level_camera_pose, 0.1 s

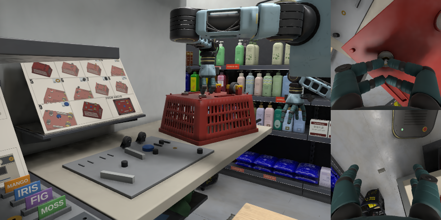R 650 257 1215, 0 100 0, -85 0 -52, 112, tips 19 -66 131, 19 66 131, -19 66 131, -19 -66 131. L 179 116 1052, 0 100 0, 2 0 100, 5, tips 19 10 110, 19 -11 109, -19 -8 107, -19 8 108. Base. Camera 303, 0 17 99, 100 0 0
R662564554500600500415500448112t500500500i500500500m500500500r500500500 L545529513500600500502500600005t500500500i500500500m500500500r500500500 B500500500

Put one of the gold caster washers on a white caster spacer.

L545529513500600500502500600001t500499499i500501499m500499500r500499499
